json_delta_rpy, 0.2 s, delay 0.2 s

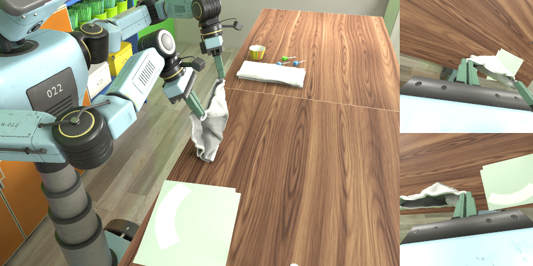R 399 203 224, 43 19 -88, 25 -96 -8, 3. L 367 427 225, 33 -15 -93, 35 -90 27, 2. Camera 757 -472 718, -37 71 -60, 89 45 -2

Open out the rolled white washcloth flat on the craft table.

{"right": {"position": {"x": -21.8, "y": -4.9, "z": 24.3}, "rotation": {"roll": -2.6, "pitch": 5.6, "yaw": -0.1}, "grip": 0.00}, "left": {"position": {"x": -23.9, "y": 6.7, "z": 24.1}, "rotation": {"roll": -1.3, "pitch": 3.0, "yaw": -0.8}, "grip": 0.00}}
